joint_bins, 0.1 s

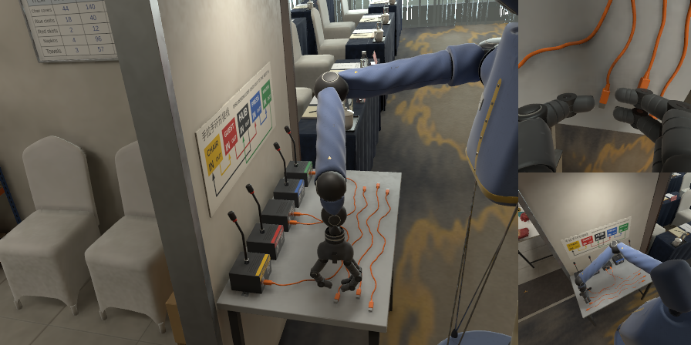R joints 87 -6 -114 90 -62 -3 6, 611 277 40, -1 7 -100, -100 0 1, 26, tips 0 -25 158, 15 23 160, -15 24 160. Torso joints 828. Base. Camera 531 1491 1085, 21 -87 -45, -98 -18 -10

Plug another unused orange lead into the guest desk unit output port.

126 128 126 128 131 127 128 46 128 128 128 128 128 128 128 128 128 129 128 128 128
